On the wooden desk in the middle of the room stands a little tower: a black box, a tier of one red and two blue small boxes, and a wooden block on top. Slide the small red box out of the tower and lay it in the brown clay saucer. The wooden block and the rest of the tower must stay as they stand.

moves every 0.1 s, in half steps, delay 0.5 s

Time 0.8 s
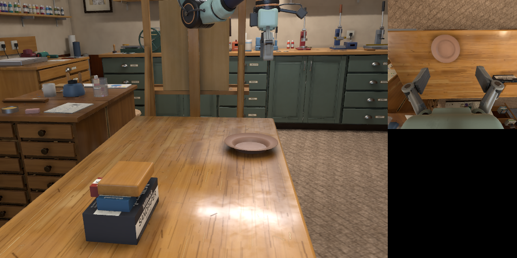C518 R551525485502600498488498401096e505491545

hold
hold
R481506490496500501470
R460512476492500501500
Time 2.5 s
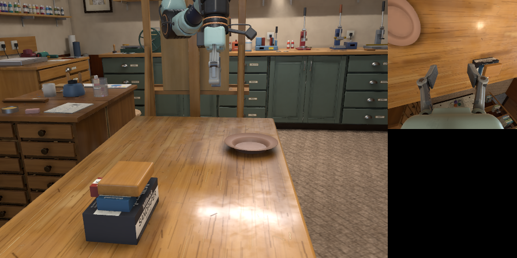C518 R511537460498596473487473405066e486499545

R411524446480500505500
R411524444482502504500
R408526443482502502500
R409526445480502503500
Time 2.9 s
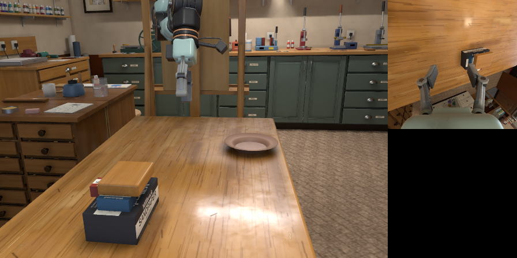C518 R490543448495592461488460409066e478500545

R414524448480502503500
R414522448482500502500
R422520453484500503500
R438516462486502503500
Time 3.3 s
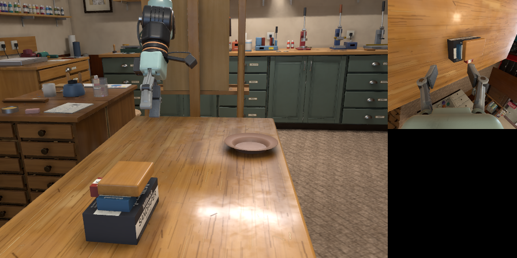C518 R470549436493586449488449415066e472500542

R459510474490502501500
R479504488
hold
R502500499
